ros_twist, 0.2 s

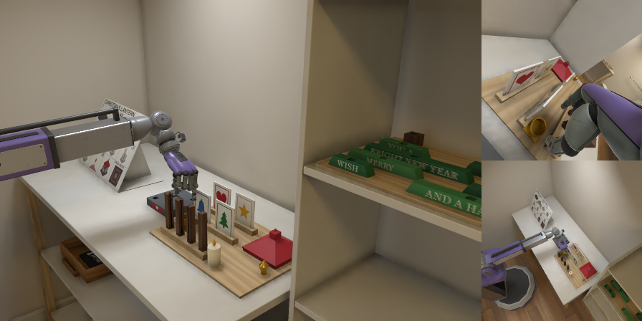R 760 4 916, -9 -4 -99, 44 -90 0, 34, tips 15 11 122, 15 84 123, 6 36 87, -9 32 78, -19 32 70. Base. Camera 371 -1199 1494, 41 84 -35, 90 -43 1

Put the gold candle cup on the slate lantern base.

twist: {linear: {x: 0.011, y: 0.005, z: -0.195}, angular: {x: -0.04, y: 0.03, z: -0.05}}
gripper: {position: 0.034}
thumb: {thumb_x: 0.000, thumb_y: 0.000, thumb_z: 0.000}
index: {index_x: 0.000, index_y: 0.000, index_z: 0.000}
middle: {middle_x: 0.000, middle_y: 0.000, middle_z: 0.000}
ring: {ring_x: 0.000, ring_y: 0.000, ring_z: 0.000}
little: {little_x: 0.000, little_y: 0.000, little_z: 0.000}
cmd_vel: {linear: {x: 0.000, y: 0.000}, angular: {z: 0.00}}
